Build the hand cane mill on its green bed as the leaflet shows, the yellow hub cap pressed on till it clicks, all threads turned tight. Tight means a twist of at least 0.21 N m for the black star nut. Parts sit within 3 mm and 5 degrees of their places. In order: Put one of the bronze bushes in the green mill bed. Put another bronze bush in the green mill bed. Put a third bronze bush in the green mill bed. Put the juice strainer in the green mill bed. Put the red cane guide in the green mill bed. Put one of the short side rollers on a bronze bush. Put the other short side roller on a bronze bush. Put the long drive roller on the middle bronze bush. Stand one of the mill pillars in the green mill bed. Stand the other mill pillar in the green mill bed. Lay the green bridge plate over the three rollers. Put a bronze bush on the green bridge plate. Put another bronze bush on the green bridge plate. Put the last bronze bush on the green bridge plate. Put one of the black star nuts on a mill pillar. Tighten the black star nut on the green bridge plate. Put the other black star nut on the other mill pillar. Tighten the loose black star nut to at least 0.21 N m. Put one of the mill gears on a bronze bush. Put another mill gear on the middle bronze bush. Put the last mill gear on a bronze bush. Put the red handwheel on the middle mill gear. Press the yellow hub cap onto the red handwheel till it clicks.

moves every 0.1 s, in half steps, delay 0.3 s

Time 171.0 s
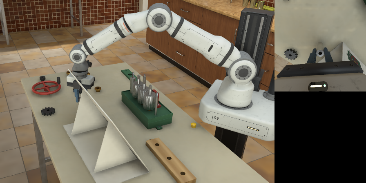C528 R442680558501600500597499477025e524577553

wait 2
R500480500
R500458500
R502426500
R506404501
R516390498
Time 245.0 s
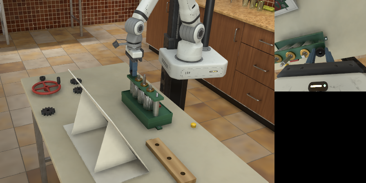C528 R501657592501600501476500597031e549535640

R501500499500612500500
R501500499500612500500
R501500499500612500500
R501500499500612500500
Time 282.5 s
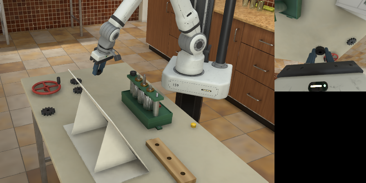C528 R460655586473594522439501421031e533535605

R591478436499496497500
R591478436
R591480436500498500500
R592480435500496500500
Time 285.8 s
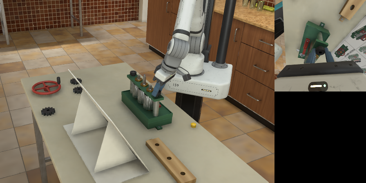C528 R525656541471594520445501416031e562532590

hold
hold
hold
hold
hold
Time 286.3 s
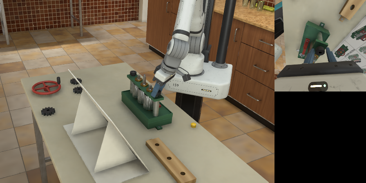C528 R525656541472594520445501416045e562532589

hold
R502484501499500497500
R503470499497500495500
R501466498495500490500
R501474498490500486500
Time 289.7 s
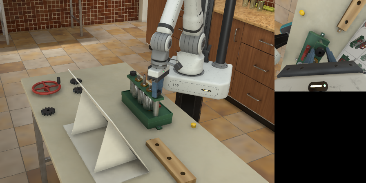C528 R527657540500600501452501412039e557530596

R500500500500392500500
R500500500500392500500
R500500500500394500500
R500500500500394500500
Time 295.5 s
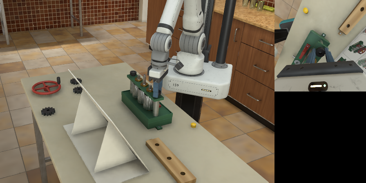C528 R527657540501600501451501413031e557530596

R498498499500598500500
R498498499500580500500
R500498500499554502500
R500498500500526500500
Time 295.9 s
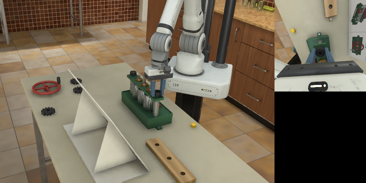C528 R527657540501600501404501474031e557530596

hold
hold
hold
hold
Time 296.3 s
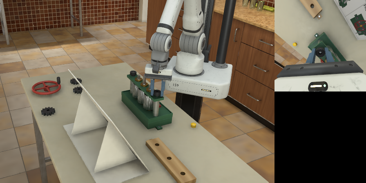C528 R527657540501600501401501515031e557530596

hold
R500496500
hold
hold
R500496500500500500510
R500496500500500500508
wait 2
R500500500500486500500
R500500500500460500500
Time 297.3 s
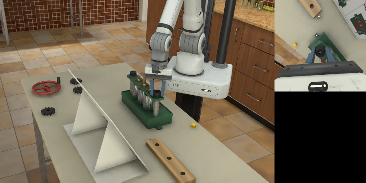C528 R527657540501600501401501515038e557530596

R500500500500432500500
R500500500500410500500
R502500501500396500500
R502500501500392500500
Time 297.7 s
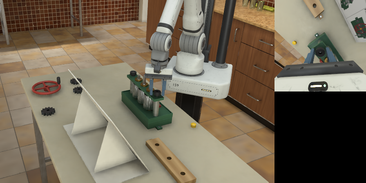C528 R527657540501600501400501502039e557530596

R500500500500392500500
R500500500500392500500
R500500500500392500500
R500500500500394500500
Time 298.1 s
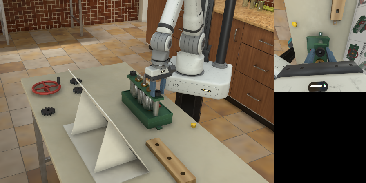C528 R527657540500600501423501436039e557530596

R500500500500394500500
R499500502500392500500
R499498502500392500500
R500498500500392500500
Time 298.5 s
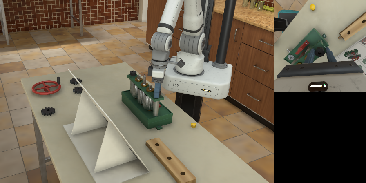C528 R527657540500600501492501400039e557530596

R500500500500392500500
R500500500502392501500
R500500500502392501500
R500500500500392500500
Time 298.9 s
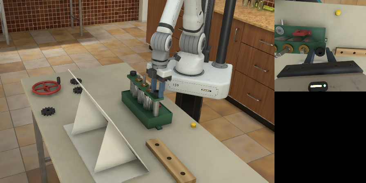C528 R527657540500600500565500424039e557530596

R500500500500392500500
R500498500500392500500
R500498500500392500500
R500500500500394500500
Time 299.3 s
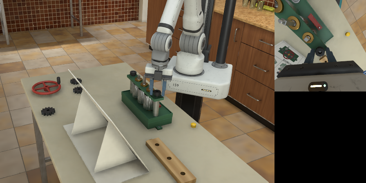C528 R527657540500600501600500493039e557530596

R500500500500394500500
R500500500500392500500
R500500500500392500500
R500500500500392500500
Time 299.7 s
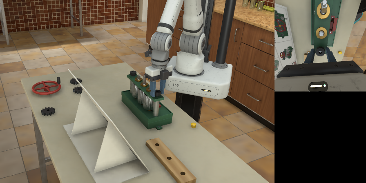C528 R527657540500600501575499566039e557530596

R500500500500402500500
R500500500500418500500
R500500500500444500500
R500498500500474500500
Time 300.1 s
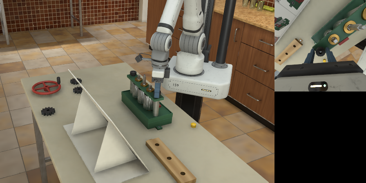C528 R527657540501600501505499600039e557530596

hold
hold
hold
hold
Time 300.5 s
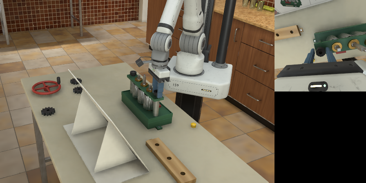C528 R527657540501600501463499593039e557530596

hold
R499502502
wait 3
R500500500500500500461
hold
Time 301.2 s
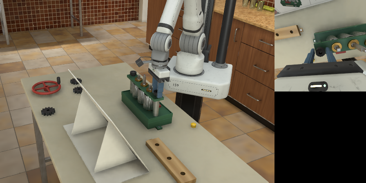C528 R527657540501600501463499593039e557530596

hold
hold
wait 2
R501500498500514500500
R501500498500540500500
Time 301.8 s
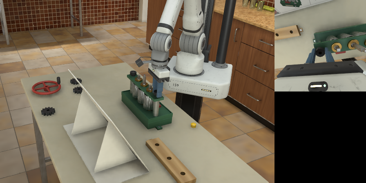C528 R527657540501600501463499593031e557530596

R501500498500568500500
R501500498500590500500
R501500498500604500500
R501500498500610500500
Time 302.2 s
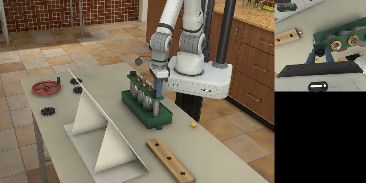C528 R527657541501600501482499598031e557530596

R501498498500610500500
R501498498500608500500
R501498498500608500500
R501498498500610500500
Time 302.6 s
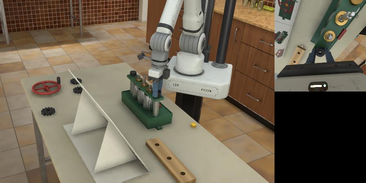C528 R527657541501600501554499584031e557530596

R501498498500610500500
R501498498500610500500
R501498498500610500500
R501498498500608500500
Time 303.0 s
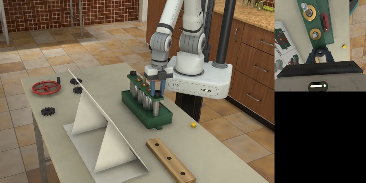C528 R527657541501600501598499521031e557530596

R499498497500608500500
R499498497500610500500
R499498497500610500500
R499498497500610500500
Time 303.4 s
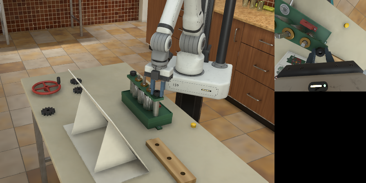C528 R527657541501600501584500445031e557530596

R499498497500610500500
R499498497500608500500
R499498497500608500500
R499498497500610500500
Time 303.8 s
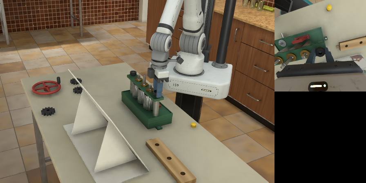C528 R527657541501600501519501402031e557530596

R499498497500610500500
R498498499500610500500
R500498500502610501500
R500498500502608501500
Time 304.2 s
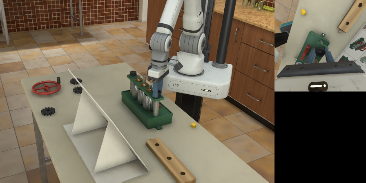C528 R527657540501600501444501417031e557530596

R500498500500598500500
R500496500500582500500
R500496500500556500500
R500496500500526500500
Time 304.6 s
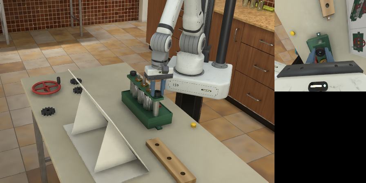C528 R527657540501600501401501490031e557530596

hold
hold
hold
hold
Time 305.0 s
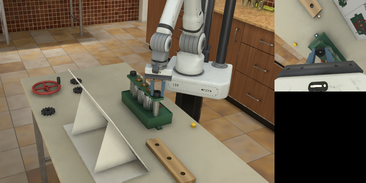C528 R527657540501600501401500515031e557530596

hold
R501494498
hold
hold
R501494498500500500510
R501494498500500500508
hold
R500494500
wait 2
R502500501500486500500
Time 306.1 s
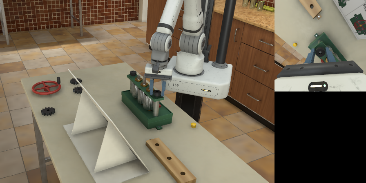C528 R527657540500600501401500515039e557530596

R502500501500460500500
R500500500500432500500
R500500500500410500500
R500500500500398500500
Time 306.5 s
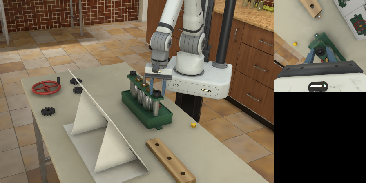C528 R527656540501600501401500512039e557530596

R500500500500392500500
R500500500500392500500
R500498500501392498500
R499498502501392498500
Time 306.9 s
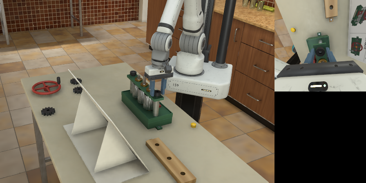C528 R527657540500600501412501453039e558530596

R499500502500392500500
R500500500500392500500
R501500498500392500500
R500500500500392500500
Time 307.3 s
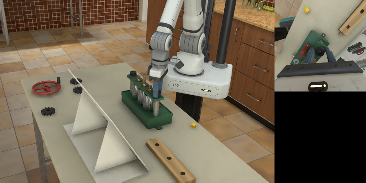C528 R527656540501600501472501404039e557530596

R499500502500392500500
R500498500500392500500
R500498500500394500500
R500500500500394500500
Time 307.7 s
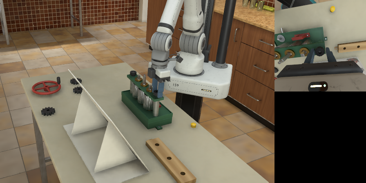C528 R527657540500600501549501413039e558530596

R500500500500392500500
R500500500500392500500
R500500500500392500500
R500500500500392500500
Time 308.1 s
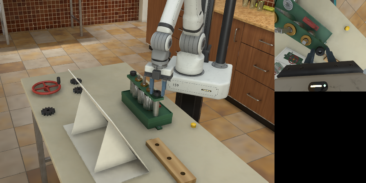C528 R527656540500600501596500473039e558530596

R500500500502392501500
R500500500500392500500
R500500500500392500500
R499498502500392500500
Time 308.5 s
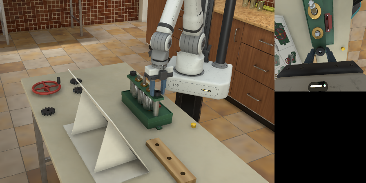C528 R527657540501600501586499550039e557530596

R500498500500392500500
R500500500500402500500
R500500500500420500500
R500500500500446500500
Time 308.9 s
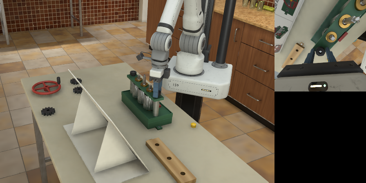C528 R527656540501600501524499597039e557530596

R500500500500474500500
hold
hold
hold
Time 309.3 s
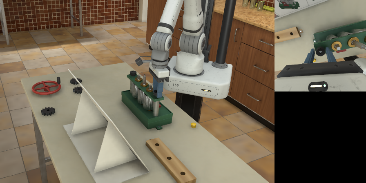C528 R527656540500600501466499594039e557530596

hold
hold
R500502500
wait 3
R500500500500500500461
